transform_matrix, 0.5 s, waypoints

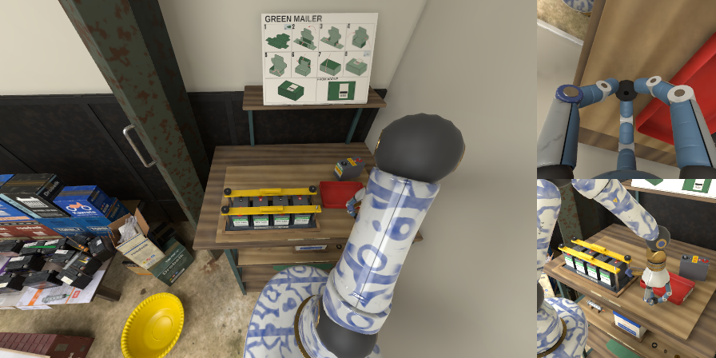R 398 -211 907, -1 1 -100, 100 -5 -1, 22, tips 0 -19 146, 16 9 146, -16 10 146. Base. Camera 19 148 1549, 67 -2 -74, -4 -100 0
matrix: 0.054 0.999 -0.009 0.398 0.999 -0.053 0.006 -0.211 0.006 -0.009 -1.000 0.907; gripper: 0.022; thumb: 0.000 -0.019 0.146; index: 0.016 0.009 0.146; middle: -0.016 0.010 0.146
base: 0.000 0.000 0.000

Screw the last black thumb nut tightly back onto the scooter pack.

matrix: -0.875 0.485 -0.007 0.396 0.485 0.875 0.003 -0.158 0.008 0.000 -1.000 0.971; gripper: 0.006; thumb: 0.000 -0.006 0.140; index: 0.001 0.000 0.137; middle: 0.000 -0.001 0.137
